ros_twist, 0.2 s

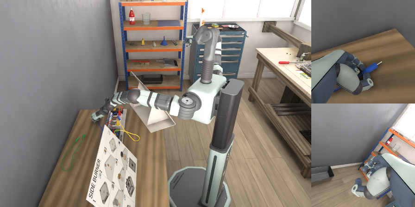R 491 -623 1180, 33 25 -91, 90 -37 22, 11, tips 15 23 91, 15 56 92, 5 37 62, -9 33 55. L 729 281 858, 39 -26 -88, -56 -83 0, 1, tips 15 -28 90, 15 -48 92, 5 -37 63, -9 -34 56. Base. Camera -336 1129 1839, 46 -70 -55, -84 -54 -1

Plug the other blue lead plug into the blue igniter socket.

right_twist: {linear: {x: 0.002, y: 0.000, z: -0.001}, angular: {x: 0.00, y: 0.00, z: 0.00}}
right_gripper: {position: 0.011}
right_thumb: {thumb_x: 0.000, thumb_y: 0.000, thumb_z: 0.000}
right_index: {index_x: 0.000, index_y: 0.000, index_z: 0.000}
right_middle: {middle_x: 0.000, middle_y: 0.000, middle_z: 0.000}
right_ring: {ring_x: 0.000, ring_y: 0.000, ring_z: 0.000}
left_twist: {linear: {x: 0.001, y: -0.001, z: 0.062}, angular: {x: 0.00, y: 0.00, z: 0.00}}
left_gripper: {position: 0.000}
left_thumb: {thumb_x: 0.002, thumb_y: -0.005, thumb_z: -0.010}
left_index: {index_x: 0.003, index_y: 0.005, index_z: -0.012}
left_middle: {middle_x: 0.000, middle_y: 0.000, middle_z: -0.005}
left_ring: {ring_x: 0.000, ring_y: 0.000, ring_z: -0.005}
cmd_vel: {linear: {x: 0.000, y: 0.000}, angular: {z: 0.00}}
